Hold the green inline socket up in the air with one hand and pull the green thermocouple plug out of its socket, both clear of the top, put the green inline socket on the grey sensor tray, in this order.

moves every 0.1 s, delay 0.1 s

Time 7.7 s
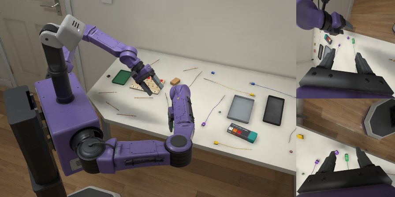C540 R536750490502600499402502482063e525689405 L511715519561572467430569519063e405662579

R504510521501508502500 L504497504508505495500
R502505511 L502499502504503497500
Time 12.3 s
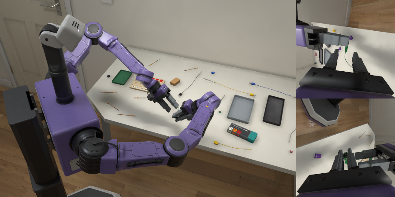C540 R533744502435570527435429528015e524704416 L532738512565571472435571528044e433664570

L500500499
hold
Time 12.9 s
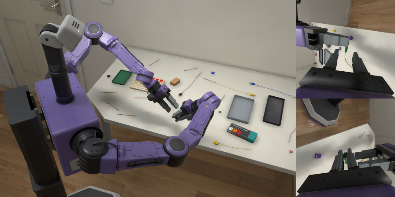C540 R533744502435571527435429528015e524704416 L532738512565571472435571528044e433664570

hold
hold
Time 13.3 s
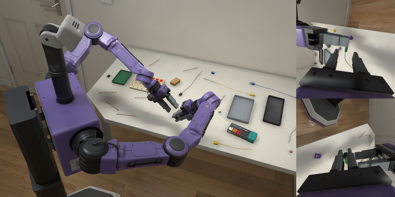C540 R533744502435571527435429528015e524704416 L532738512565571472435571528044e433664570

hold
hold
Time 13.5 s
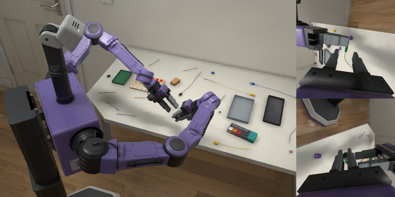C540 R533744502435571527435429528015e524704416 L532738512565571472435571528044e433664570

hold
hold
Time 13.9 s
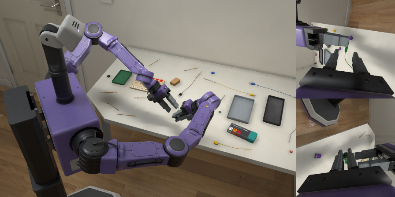C540 R533744502435571527435429528015e524704416 L532738512565571472435571528044e433664570

hold
hold
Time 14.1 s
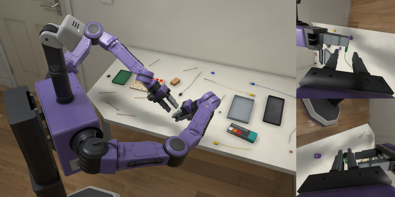C540 R533744502435571527435429528015e524704416 L532738512565571472435571528044e433664570

hold
hold
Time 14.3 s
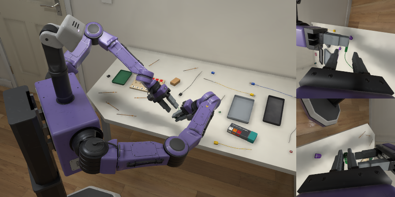C540 R533744502435571527435429528015e524704416 L532738512565571472435571528044e433664570

hold
hold
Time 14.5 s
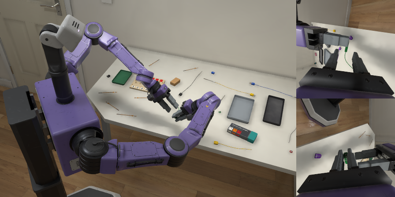C540 R533744502435571527435429528015e524704416 L532738512565571472435571528044e433664570

hold
L504505498
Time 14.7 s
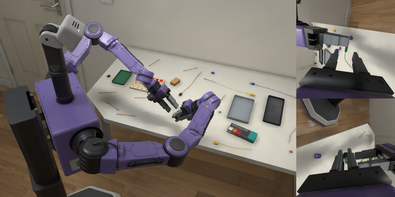C540 R533744502435571527435429528015e524704416 L532738512565571472435571528044e433664570

L509510496500500501500
L513515494
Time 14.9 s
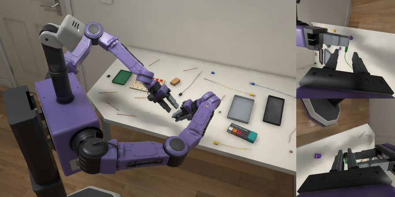C540 R532744502435571527435429528015e524704416 L533740511565571472435571528044e435665569

L515516494
L512514495
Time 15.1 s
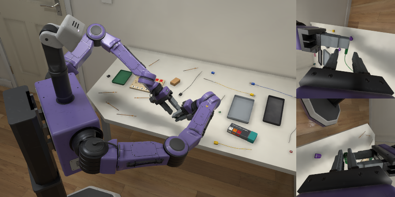C540 R533744502435571527435429528015e524704416 L536743510564571472434570528044e438666568

L509510497
hold
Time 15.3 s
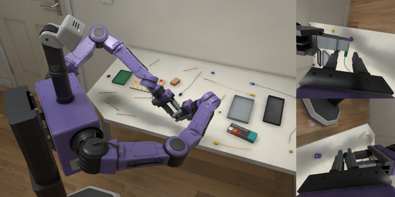C540 R533744502435571527435429528015e524704416 L537745510564571472434570528044e439667567

hold
hold
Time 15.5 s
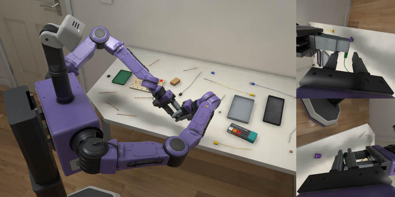C540 R533744502435571527435429528015e524704416 L538745509564571472434570528044e440668567

L500500499
L500500499500500500460
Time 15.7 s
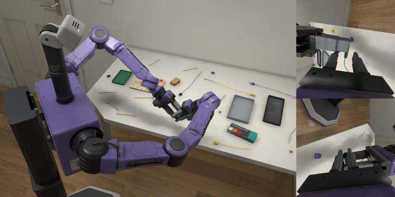C540 R533744502435571527435429528015e524704416 L538745509564571472435570528044e440668567

L500500499500500500460
L500500500500500500460
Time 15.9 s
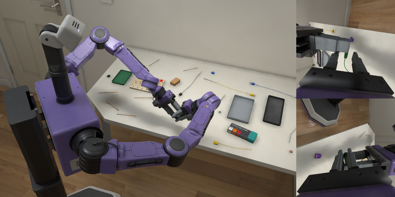C540 R533744502435571527435429528015e524704416 L538745509564571472435570528011e440668567

L500500500500500500489
hold
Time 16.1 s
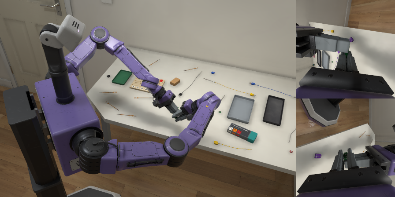C540 R533744502435571527435429528015e524704416 L538745509564571472435570528007e440668567

hold
L501500503
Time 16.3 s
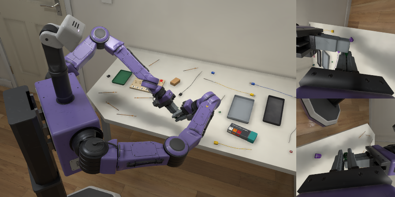C540 R533744502435571527435429528015e523704416 L538746509564571472435570528007e440668567

L503499508
L505499513
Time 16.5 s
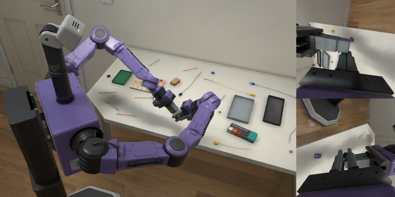C540 R533744502435571527435429528015e523704416 L538745509564571471435570528007e440668567

R499500499500500500500 L507500517
L507500518
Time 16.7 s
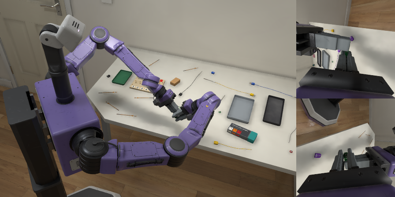C540 R533744502435570528435429528015e524704416 L539745512564571472435570528007e440668567

L505500514
L503500509
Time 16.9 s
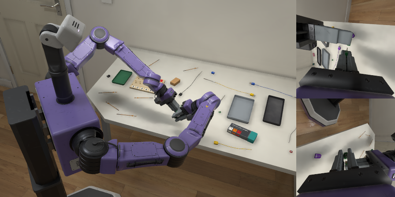C540 R532744502435571528435429528015e524704416 L540745515564571472434570528007e440669568

hold
hold
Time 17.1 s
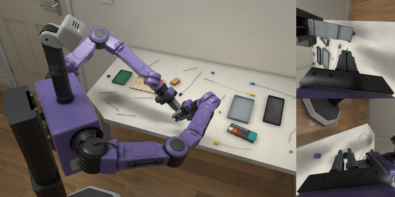C540 R532744502435571528435429528015e524704416 L541746516564571472434570528007e439669568

hold
L500499500
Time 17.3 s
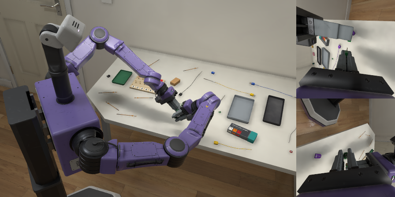C540 R532744502435571528435429528015e524704416 L541746516564571472434570528007e439669568

hold
hold
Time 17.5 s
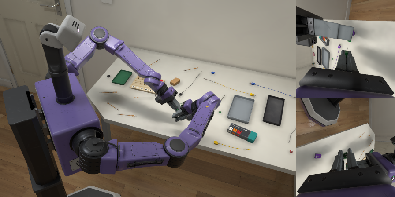C540 R532744502435571528435429528015e524704416 L541745516564571472434570528007e439669568

hold
hold
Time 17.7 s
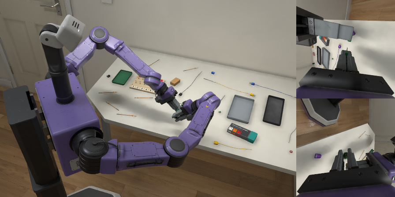C540 R532744502435571528435429528015e524704416 L541745516564571472434570528007e439669568

hold
hold
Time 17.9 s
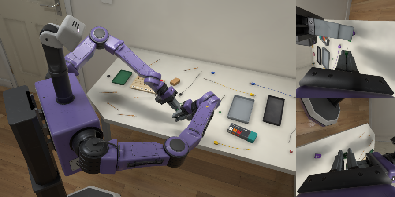C540 R532744502435571528435429528015e524704416 L541745516564571472435570528007e439669568

hold
hold
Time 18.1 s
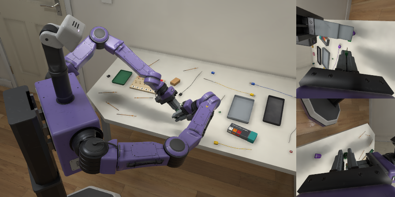C540 R532744502435571528435429528015e524704416 L541745516564571472435570528007e439669568

hold
hold
